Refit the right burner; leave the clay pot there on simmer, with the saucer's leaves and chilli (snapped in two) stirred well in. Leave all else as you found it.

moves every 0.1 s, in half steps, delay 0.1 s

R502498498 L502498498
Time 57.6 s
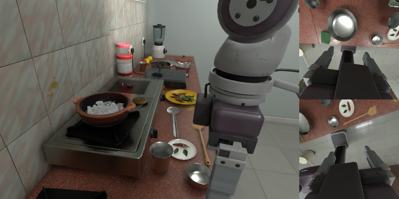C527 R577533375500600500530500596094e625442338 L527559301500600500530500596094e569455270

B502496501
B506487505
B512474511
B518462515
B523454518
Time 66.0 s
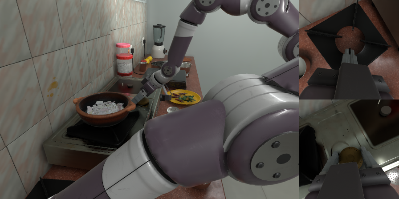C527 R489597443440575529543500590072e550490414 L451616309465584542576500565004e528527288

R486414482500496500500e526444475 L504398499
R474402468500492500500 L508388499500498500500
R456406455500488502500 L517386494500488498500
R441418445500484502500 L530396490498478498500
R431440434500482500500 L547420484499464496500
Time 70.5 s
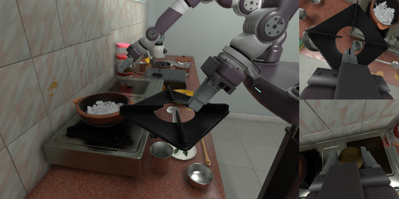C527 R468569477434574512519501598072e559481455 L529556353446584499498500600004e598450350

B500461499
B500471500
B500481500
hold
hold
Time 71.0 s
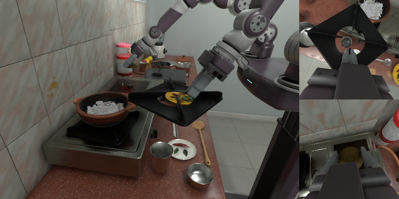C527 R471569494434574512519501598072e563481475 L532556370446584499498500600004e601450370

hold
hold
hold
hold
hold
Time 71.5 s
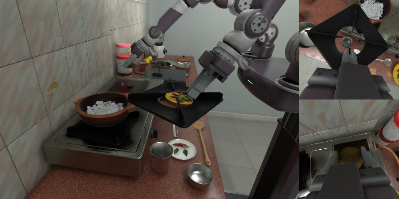C527 R471569492434574512519500598072e563481475 L532557368446584499499500600004e602450370

hold
hold
R502518498
R502544500
R502562502
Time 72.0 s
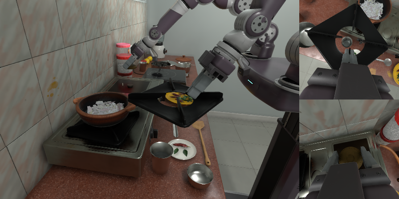C527 R471572492434575512519500598072e562482475 L532557368446584499499500600004e602450370

R502564502e473540504 Le502500500
R504556501e479534505
R504542499e486528500
R504520499
R504504499502500500500
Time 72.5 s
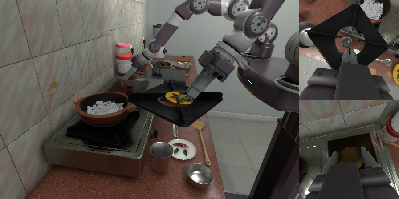C527 R471587493434575512519500598072e557492476 L532557369446584499499500600004e602450370

hold
hold
hold
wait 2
R502520498
R503542496
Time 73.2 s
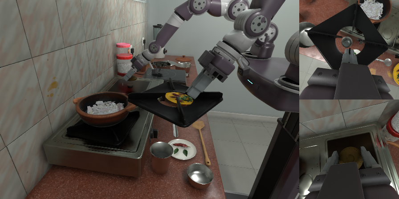C527 R471587493434574513519500598072e557493476 L532557368446584499499500600004e602450370

R502542498
R502528500
R504518501
R504514499
R502508498
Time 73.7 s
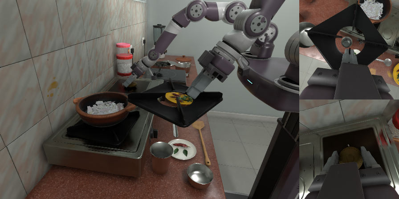C527 R471596492435574513519500598072e554500476 L532557369446584499499500600004e602450370

hold
hold
R504500501498500500522 L487500533500512502500e475500505
R504496501 L472504569500524502500
R504482501500500500500 L463506592500528502500
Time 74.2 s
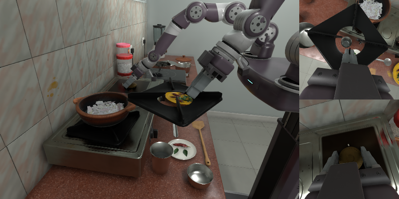C527 R471598492434574513519499598072e554501476 L531557369446584500499500600004e600450370

R502466498 L459506601502530502500
R502462498 L459506605502530502500
R504464501500500500460 L461506606502528502500
R519464509500502500460 L459504605502526502500
R540460520500504500460 L459504605502524502500
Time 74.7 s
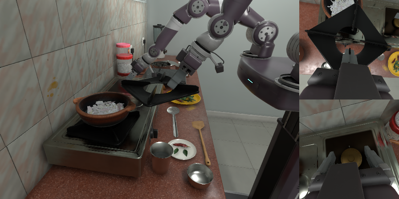C527 R471592492434574513519500598094e556495476 L520560393448584513525501597004e586453377

R570464536500508500483 L459504605502522502500
R596474550498512500500 L459504603501520504500
R609478558498516500500 L459504603501518504500
R611478558500518498500 L459504603501516504500
R609480558500518498500 L459504603502516502500
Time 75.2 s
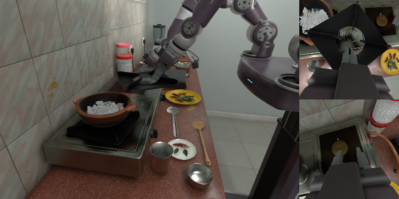C527 R488583501435574517526501597044e565481481 L508563420452585524545500589004e574460389

R609480558500520500500 L459504603504514503500
R611480558500522500500 L459504601503516505500
R611478558500524498500 L459504601501520504500
R611478556500524498500 L459506601502528502500
R606480553500524498500 L462512600504534503500
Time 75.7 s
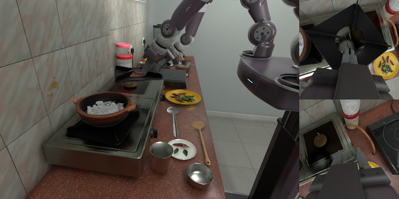C527 R519577517439574529544501590044e579469487 L494566450457585531559501581004e564472403

R587484545500522498500 L465530592506536503500
R566488532502518498500 L464548584503534505500
R536492517 L465558578503524505500
R513496506500504500500 L468562570504512503500
L477558551504506503500
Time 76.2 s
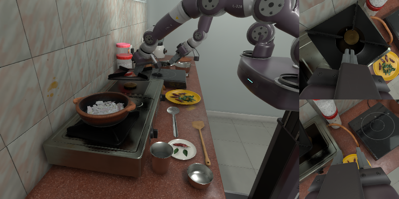C527 R539573527445574538558501582044e589464491 L485576473468585542579500561004e553496414

L486548530
L494524513
L500504502
R503496496
hold
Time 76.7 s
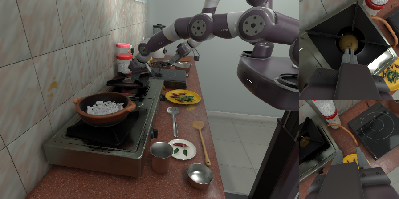C527 R539573528445574538558501581044e590464491 L480588483469584544582500558004e550513418

hold
hold
R501498496 L500496498
L499496496
hold
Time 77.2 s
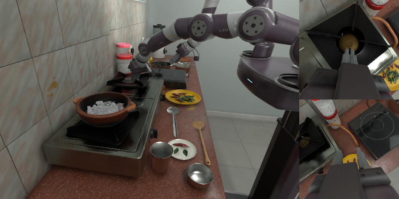C527 R539573528445574538558501581044e590464491 L480589483469584544582500558004e550513418

hold
hold
L505508493502502502500
L508522489
L508526489
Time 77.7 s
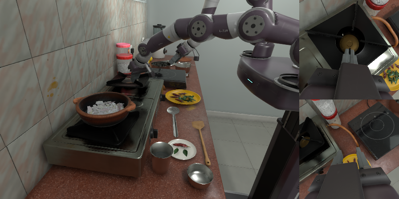C527 R539573528445574538558501581044e589464491 L480589483469584544582500558004e549513418

L505520495502500500500
L503520496
L503518496
L503508496
L505504497498500498524
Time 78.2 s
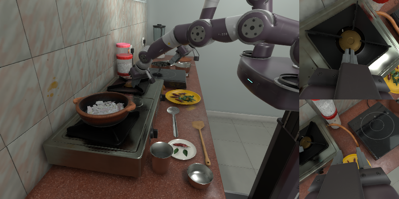C527 R539573528445574538558501581044e589464491 L480596482468583545582500557004e549518418

hold
hold
L503500496
hold
hold
R484498468495492491500 L503484496
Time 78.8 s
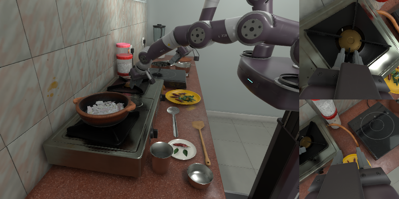C527 R539573528445574538558501581044e589464491 L481597482469584545582500557028e549519418

R465498436490482482500 L503468496
R450496410486474474500 L501458496
R442496397482470469500 L499464490500500500516
R439494390484470469500 L493466463502494500500
R439494390490472472500 L485466431504488503500
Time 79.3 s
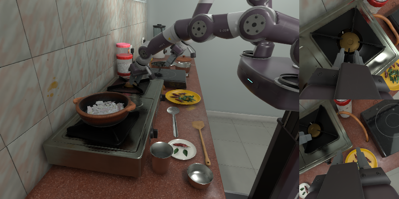C527 R529573511455586522544500590044e585462483 L481590481469584545582500557044e549513417

R435492386495478479500 L479460404504482503500
R433492386498482488500 L476454385502478502500
R435492390499486494500 L473452379504476503500
R434492394500492498500 L473454379503476505500
R432492395502494502500 L473458377501474504500
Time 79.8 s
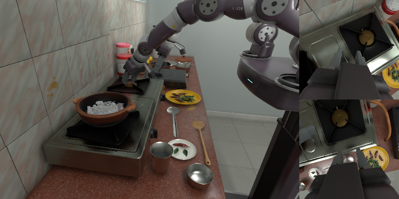C527 R511572484467594511527498596044e576465470 L474580456460581542572500570044e550495404

R432492397503496505500 L471462375502474502500
R432492397503498505500 L469472372502474502500
R430492397501498504500 L470480371501472504500
R430492397503498508500 L470486371501472504500
R429490399502498514500 L470488371501472504500
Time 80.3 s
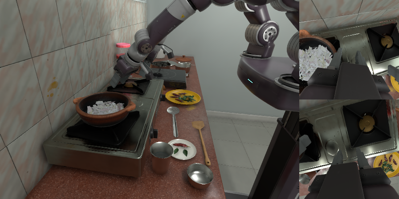C527 R492571456466593512524496597044e567473455 L466571423448579533553500585044e552485388

R429488399503496521500 L472490371501470504500
R427488399502494527500 L472490369501470504500
R425488401503492533500 L472490371501472504500
R427488405503490537500 L473490375501472506500
R440488421499492532500 L478492396499476504500
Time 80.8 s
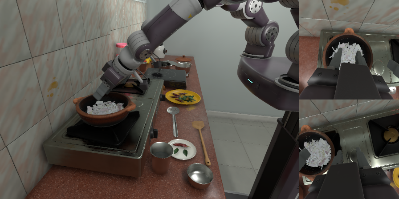C527 R475569432451586514522496598044e561486440 L459569392439576521532500595044e552485374

R458488442498496526500 L484492425499482504500
R478492471 L493494461
R493494491499498506500
L504498501
hold
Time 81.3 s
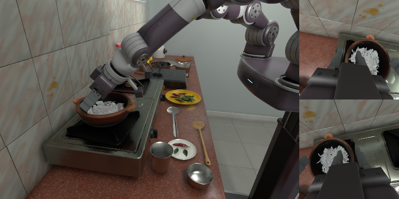C527 R463567416435575512518499598044e560495434 L454568371434574512517500598044e551486368

hold
L502498500
R504498503
R503498505
R503498505
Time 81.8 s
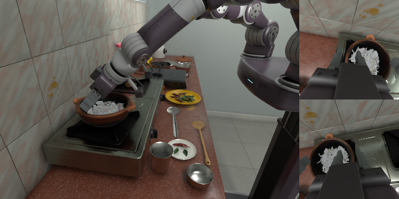C527 R462567416434575512517500599044e560495434 L454568371434574512517500599044e551486368

hold
R504498503
hold
R504508503 L504508501
R503528505 L504528503
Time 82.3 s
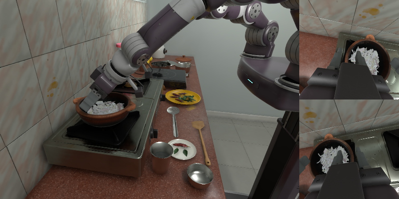C527 R462567417434574512517500599044e560495434 L454568371434574512517500598044e551486368

R503542505 L501540504
R504546503 L501542504
R502540500500500502500 L503538505
R502536498 L503534505
R504524501 L503522505
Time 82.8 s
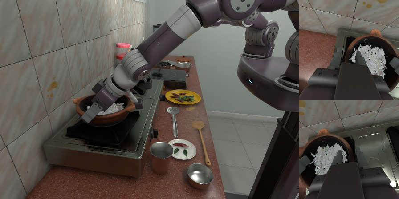C527 R462578417434574512517500599044e558502433 L454579372434574512517500599044e550494368

R504510501 L504510503
R504500503500500500460 L504500503500500500460
R504498503500500500460 L504496503500500500460
R504498503500500500467 L504496503500500500473
hold
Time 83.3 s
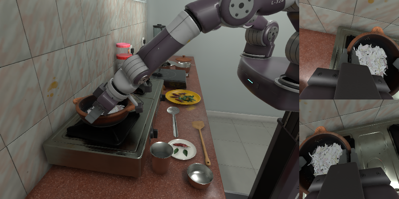C527 R463581417434574512517500598014e558504433 L455581372434575512517500598013e549497368

hold
hold
hold
hold
hold
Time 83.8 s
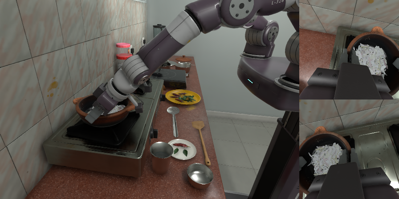C527 R463581417434574512517500598014e558505433 L455581372434575512518500598013e550497368

hold
hold
R504474501 L504474503
R505452505 L505450507
R507442523 L505440525
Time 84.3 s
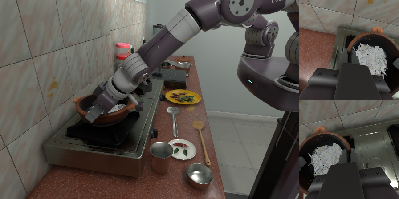C527 R462579417434575512517500598014e558504433 L454579372435575512517500598013e550496368

R514452546 L511452548
R515466569 L514466573
R514484585 L514482587
R515494591 L513492593
R515496591 L513494593
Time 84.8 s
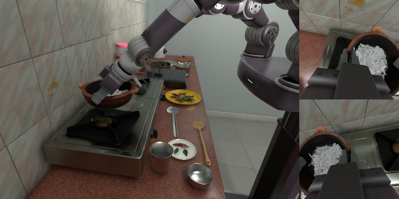C527 R464571430434574511517500599014e560492441 L457571385434575511517500599013e550485375

R516494589 L513494591502502502500
R518494589502500500500 L515494591
R517494591 L517492593
R515496591 L515490593
R515496591 L513490595
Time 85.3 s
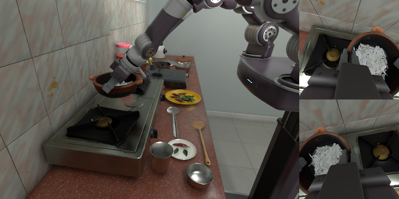C527 R468571457434575511517500599014e563486454 L460572412434574510516500599013e547479390

R516496589 L511488594502506502500
R516496589 L513488593
R516496587 L513488591
R514496587 L515492591
R514496587 L516492589
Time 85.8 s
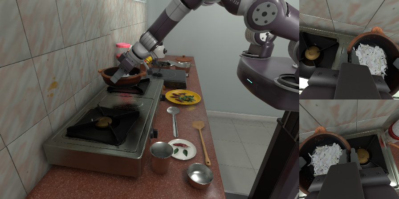C527 R471571479434575511517500599014e564483467 L463572434434575511517501599013e549482403

R514496587 L515492591
R514496587 L516492589
R514496587 L518492589
R515498583 L516494585
R513506568 L514504571
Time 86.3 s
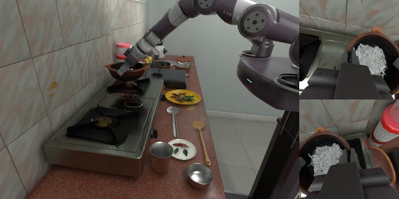C527 R474571503434575511518501598012e562480481 L466572458434575510516501599013e552491416

R509518550 L511516552504502503500
R505530525 L508526527
R501536504 L505532507
R503532494 L505528497
R503524492504502501529 L505520497502502500527
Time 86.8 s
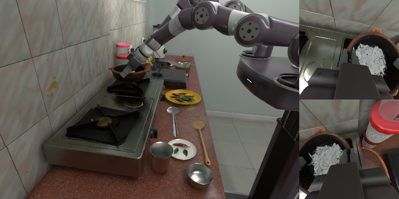C527 R476579515434574510516501599011e561485489 L467579470434575511516500599013e553503423

R503512494 L505506497
L505502495
R502502498500502498500
hold
hold
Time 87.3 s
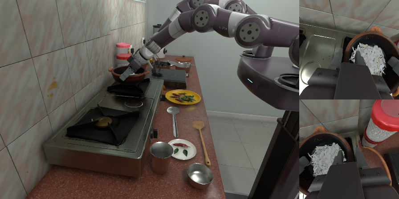C527 R476581515434574512517500599040e560488489 L468581471434574512517499599040e553506423

hold
hold
hold
R503498496
hold
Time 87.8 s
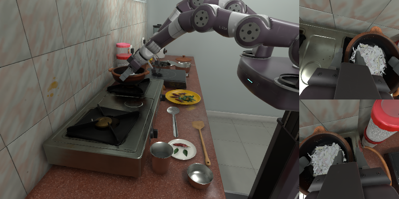C527 R476581515434574512517500599040e560488489 L468581470434574512517499599040e553506423

hold
L505498495
hold
hold
hold
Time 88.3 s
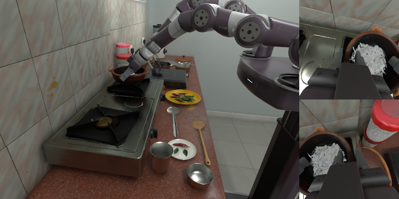C527 R476581515434574512517500599040e560488489 L468582470434574512517500599040e553505423

R505462497 L503472496
R511428495500502500500 L503446496
R545428484497508494500 L505438497
R583452471494512485500 L508448489500500502488
R612482463495516481500 L513466462500504500500
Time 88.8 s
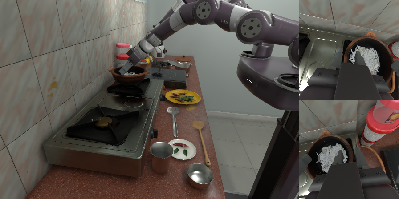C527 R481569513437576513521501598040e564478487 L468572470434574512517499599040e554499422

R621506460495516479500 L519484438500508500500
R583514471496510485500 L517496450
R538512485 L509500477500502498500
hold
R506506499500500498500
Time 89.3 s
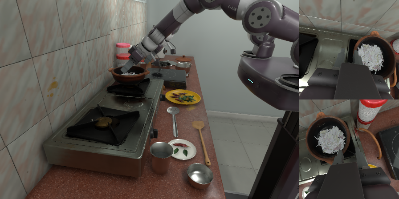C527 R500569507447584515529501596040e573467483 L471569461435574515521499598028e555488417

R506502497500500498490
R514502488498500498500 L508496487
R525508479 L512496473500502500500
R532512476498500498500e509504493 L513496467500504500500
R534514476e505500495 L513496465500504500500
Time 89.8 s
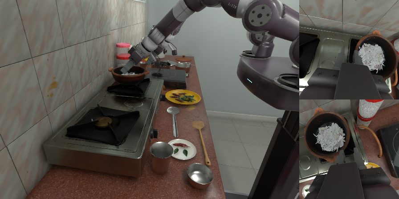C527 R503571506449585514529501596030e574467482 L471569458435574515522500598028e555486415

R529514480e492490497 L511498467500504500500e499492490
R531514482500502498500e492490497 L511498467500504500500e501484480
R533516482e497496495 L511498467500504500500e503482482
R531512480500500498500e499498496 L513496465e503482482
R538522471500498500500e495502495 L520496446500504500500e502474474
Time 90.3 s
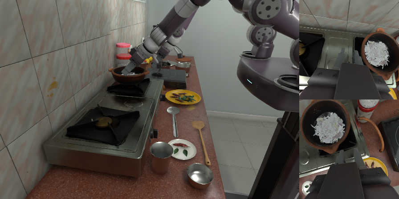C527 R510574502450585516531500595030e574465481 L474568450435574518526499597028e556480410

R548538458502494502500e485510492 L525496425500506502500e506466460
R554548449501492504500e477520491 L529496411500508502500e509470449
R559558442503492508500e465534489 L531496397500506502500e517472438
R564566434504490513500e450552483 L535496384500504502500e522474430
R558574435507488525500e428592482 L535494378499500504500
